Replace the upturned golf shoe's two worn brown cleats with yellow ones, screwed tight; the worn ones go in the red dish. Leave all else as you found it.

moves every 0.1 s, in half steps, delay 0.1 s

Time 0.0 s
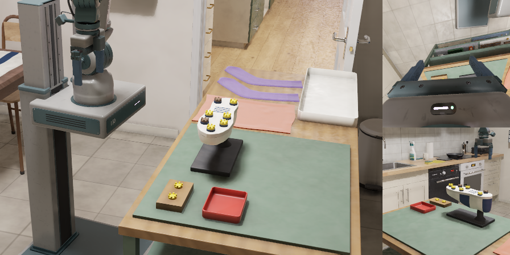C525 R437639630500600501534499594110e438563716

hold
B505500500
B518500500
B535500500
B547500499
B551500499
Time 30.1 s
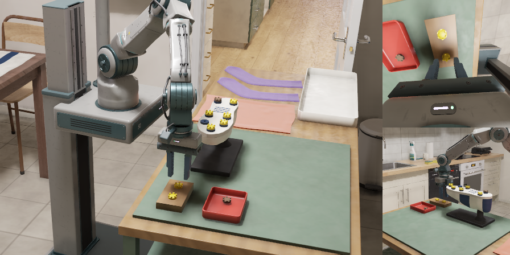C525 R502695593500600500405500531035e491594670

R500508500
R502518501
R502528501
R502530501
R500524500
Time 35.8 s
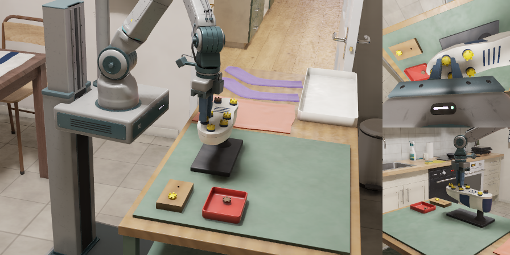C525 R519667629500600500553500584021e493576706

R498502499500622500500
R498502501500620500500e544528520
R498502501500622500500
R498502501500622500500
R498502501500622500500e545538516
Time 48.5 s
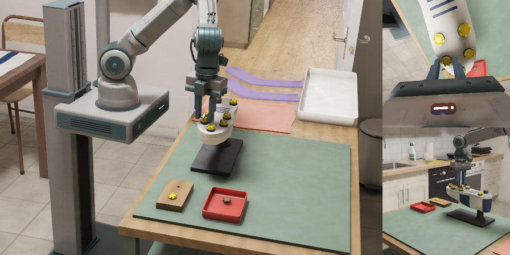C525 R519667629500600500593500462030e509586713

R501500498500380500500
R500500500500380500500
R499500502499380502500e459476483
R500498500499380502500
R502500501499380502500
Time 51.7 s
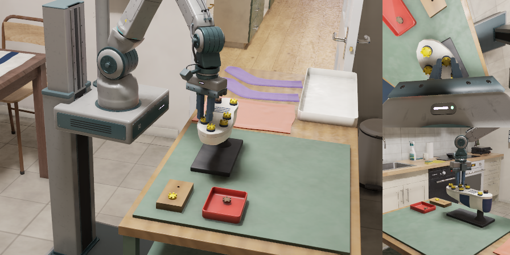C525 R519667629500600500436500577021e485573702

R500500500501620498500e531512517
R500500500500620500500
R500500500500622500500
R500500500500620500500
R500500500500620500500e538518519
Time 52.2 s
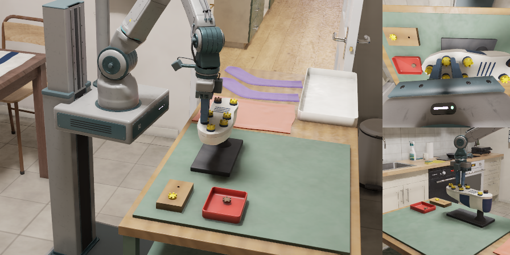C525 R519667629500600500534500594021e492576706

R500500500500620500500
R500500500498622499500
R500500500498622499500e542526520
R500500500500620500500
R498500499500620500500
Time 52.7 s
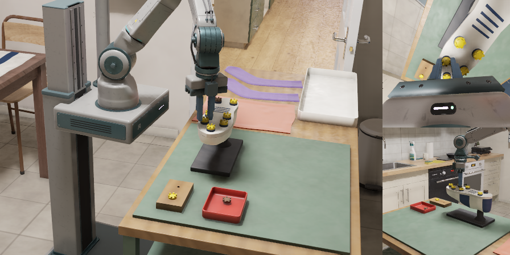C525 R519667629500600500599500517021e503582711

R498500499500620500500e545536516
R498500499500620500500
R498500499498620499500
R498500499498622499500e546544515
R498500499500622500500
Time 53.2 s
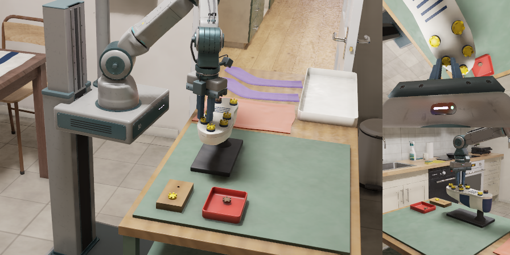C525 R519667629500600500572500431021e511589714

R498500499500620500500
R498500499500620500500e540546507
R498500501500620500500
R498500501499620502500e538550506
R498500501500620500500
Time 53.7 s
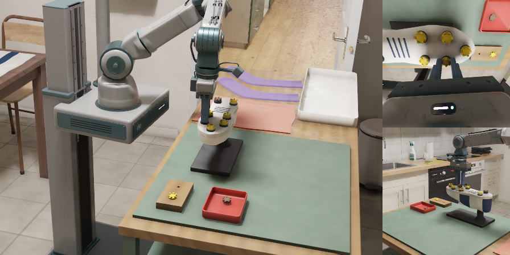C525 R519667629500600500466500406021e523602716

R498500501500622500500e531550500
R498500501500622500500
R498500501499618502500
R498500501500596500500e519538497
R499500502500570500510
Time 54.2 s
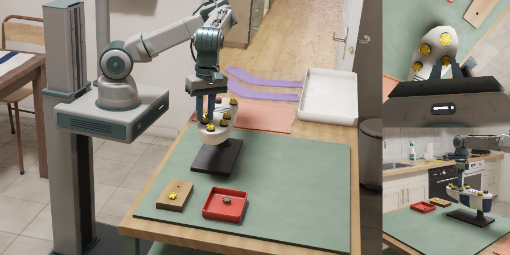C525 R519667629500600500403500476021e529613716

R500500500500538500508
R500500500500516500500
hold
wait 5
R499500502
hold
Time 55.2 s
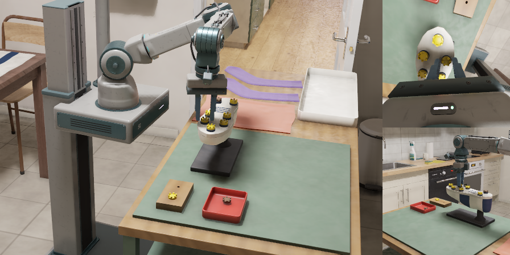C525 R519667629500600500400500493029e530615716

hold
hold
R500480500500500500505
R504460509500498500500
R512452547500496500500e494482546
R523462589e497488586
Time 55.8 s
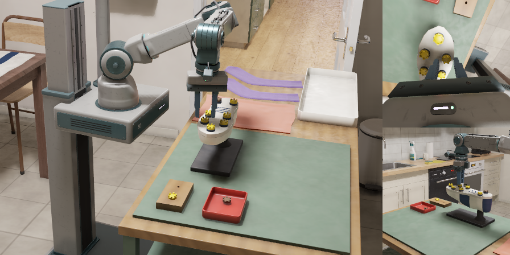C525 R519662630500600500400500492034e529612719

R534478619499496502500e498498615
R536490626499496502500e493504625
R534500625502496501500e487512623
R534504619502496501500e483516616
R525508592e484516589
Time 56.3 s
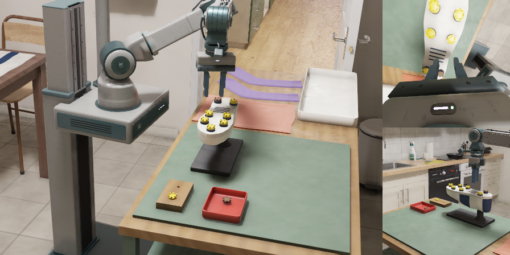C525 R526658656500600500401500489034e528613743

R515512558500498500500e489514557
R506510524
R504504509
hold
hold
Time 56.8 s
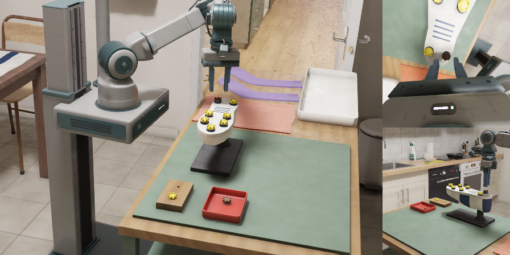C525 R530660670500600499401500487034e525616757

hold
R499508498500500500497
R499514498
R499526498500502500500
R501530498500504500500
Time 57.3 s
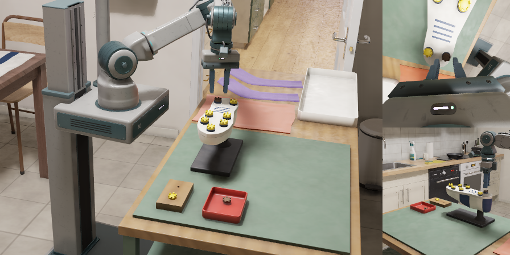C525 R530663670500600500401500488031e526617757

R500528500500504500500
R500520500500504500500
R498510499
hold
hold
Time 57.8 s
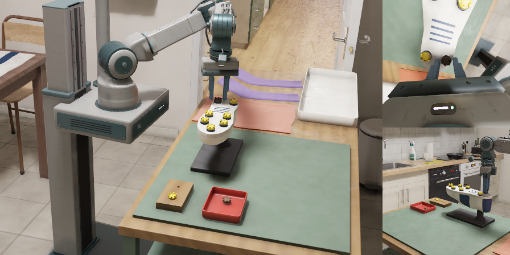C525 R530667670500600500400500490031e527619757

R500500500500500500468
hold
hold
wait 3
R500500500502454501500e492482500
R500500500502406501500
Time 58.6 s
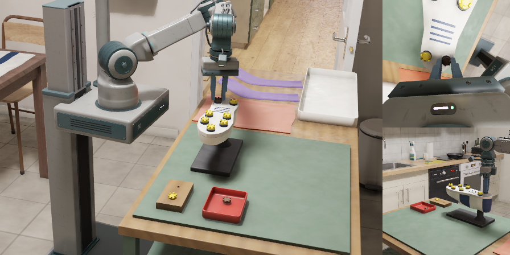C525 R530667670500600500401500489021e526618757

R500500500500380500500
R500500500500380500500e467442499
R500500500500380500500
R500500500502378501500
R500500500502378501500e461440489
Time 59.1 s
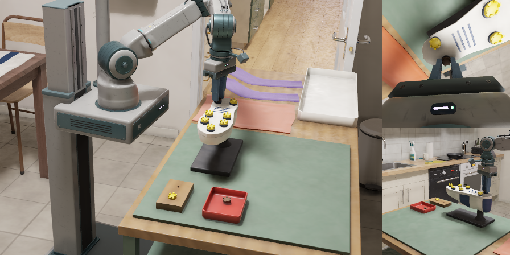C525 R530667670500600500448500415021e520606757

R500500500502380501500
R500500500500380500500
R500500500500380500500e452440477
R498502499502380501500
R499502498501380502500
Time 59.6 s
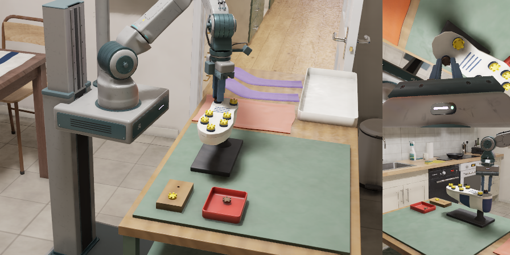C525 R530667670500600499557499418021e506588752

R499502498501378502500e449446465
R501502498499378502500
R501502498500380500500
R501502498502380501500e448456455
R501502498502380501500
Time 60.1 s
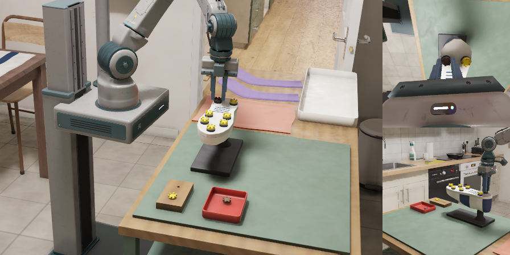C525 R530667670500600500600500498021e495577744

R501502498499380502500
R501502498500380500500e457472459
R501502498500380500500
R501502498500380500500
R501502498498380499500e470486467
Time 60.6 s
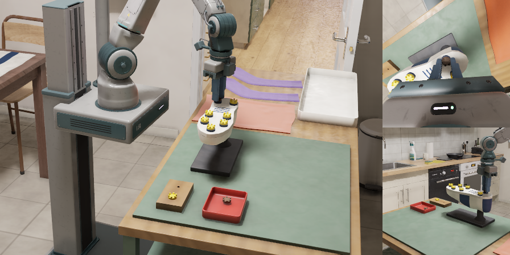C525 R530667670500600500543500590021e481568731

R501502498498380499500
R501502498498380501500
R501502498499380502500
R501502498500380500500
R501502498500380500500e486494484
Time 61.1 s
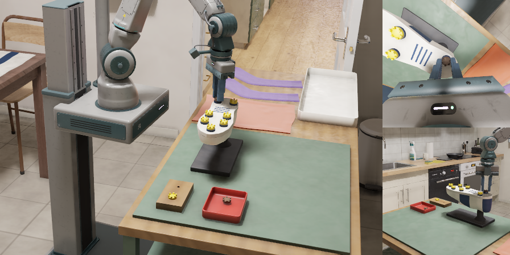C525 R530667670499600501443499582021e476566724

R501502498498380499500
R501502498498380499500
R501502498500382500500
R501502498500390500500
R501502498500408500510e497500495
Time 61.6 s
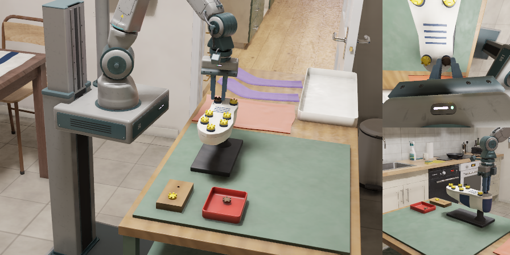C525 R530667670500600500400500503021e473565721

R501502498500444500509
R501502498500478500500
hold
hold
R500500500500500500500
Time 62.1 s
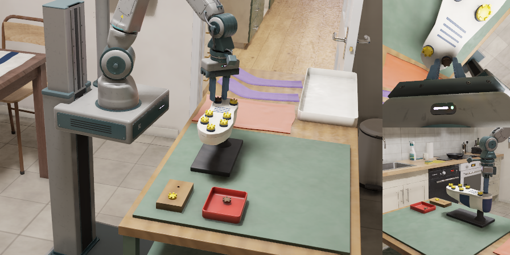C525 R530667670500600500408500460030e472565720

hold
hold
R500500500500546500500
R500500500500594500500
R500500500500620500500
R500500500500620500500e512502516
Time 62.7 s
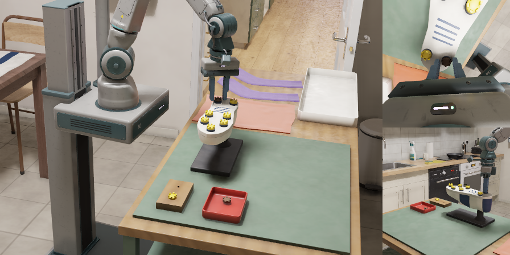C525 R530667670500600500401500489030e473565721

R500500500500620500500
R500500500500620500500
R500500500501622498500e515506521
R500500500501622498500
R499500502500620500500
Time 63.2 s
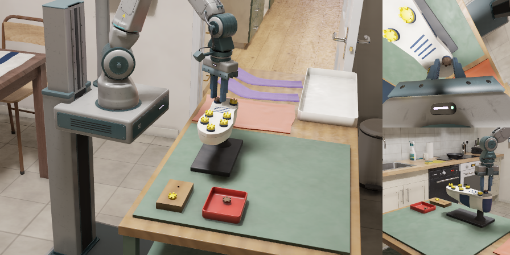C525 R530667670500600500440500580030e476566725

R500500500500620500500
R499500498500620500500e529512531
R500500500500620500500
R501500502500620500500
R500500500500620500500e541524540
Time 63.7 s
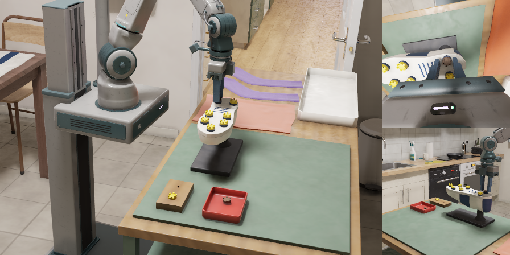C525 R530667670500600500549500587030e483569733

R498500499501620498500
R500500500500620500500e551534547
R500500500500622500500
R500500500500620500500
R500500500501620498500e555548542
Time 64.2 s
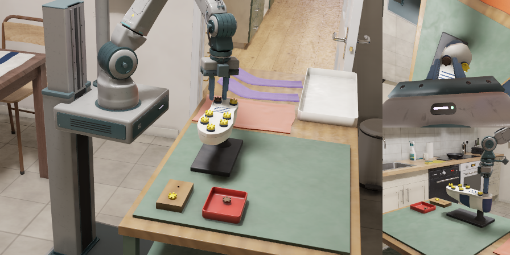C525 R530667670499600500599501511030e493575743

R498500499501620498500
R500500500500620500500
R500502500500620500500
R500500500500620500500e552562529
R500500500501620498500
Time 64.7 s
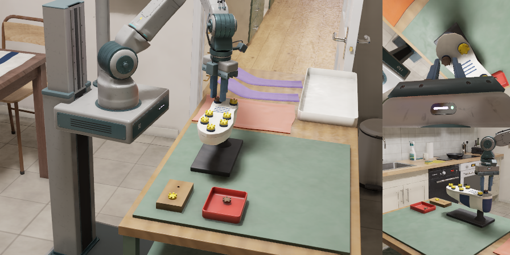C525 R530667670500600500551500414030e509591753

R500500500500620500500
R498500499500620500500e546564515
R500500500500620500500
R500502500500620500500
R500500500500620500500
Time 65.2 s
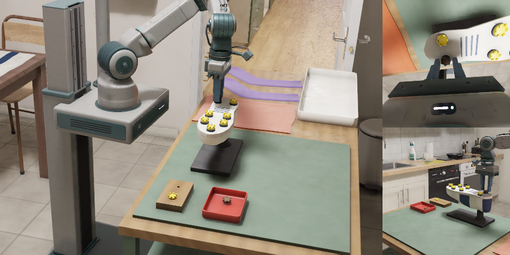C525 R530667670500600500451500413030e520607757

R500500500501618498500e535560501
R500500500501598498500
R500502500500574500500
R498500499500542500500
hold
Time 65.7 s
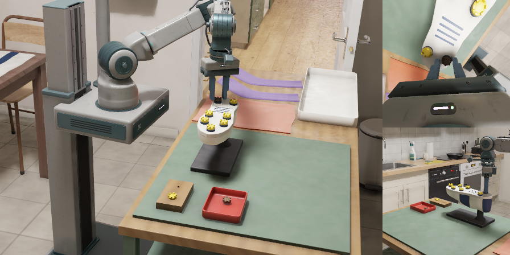C525 R530667670500600500402500478030e526617757

hold
R500500500500498500470
hold
hold
hold
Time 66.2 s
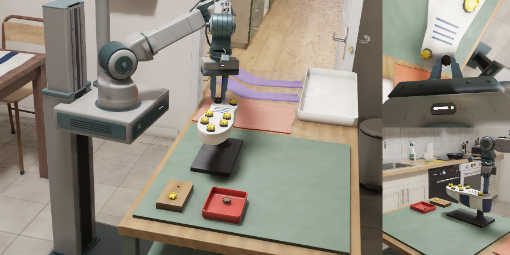C525 R530667670500600500402500481021e526617757

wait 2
R500500500500454500500
R500500500500408500500e479458501
R500500500500382500500
R500500500499380502500
R500500500500378500500e462440494
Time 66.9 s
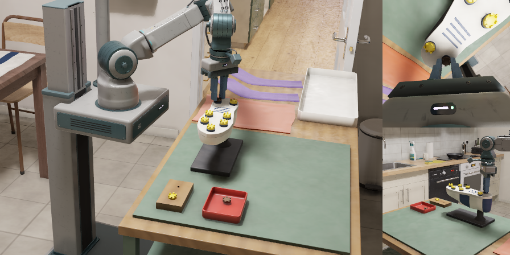C525 R530667670500600500430500428021e521607757

R500500500502378501500
R500500500502380501500
R500500500499380502500e457440484
R500500500500380500500
R500500500500378500500
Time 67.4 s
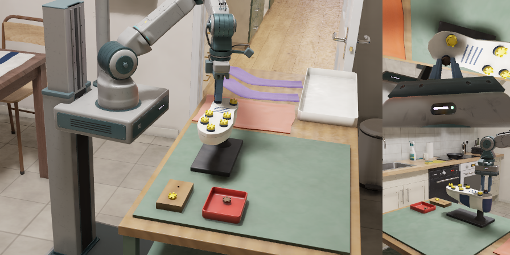C525 R530667670500600500517500402021e512595755

R500500500500378500500e450442472
R501500498500380500500
R501500498500380500500
R501502498500380500500e445450460
R501502498500380500500
